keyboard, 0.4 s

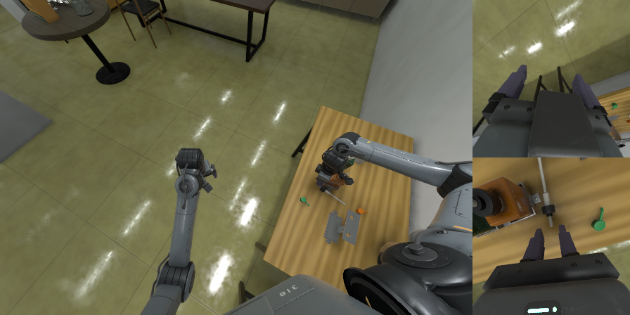R 430 774 230, 17 98 -13, -61 0 -79, 31. L -144 664 206, 0 100 0, 92 0 38, 94. Camera 1571, 0 91 42, 100 0 0

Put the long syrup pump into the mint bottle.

R> d1 f3
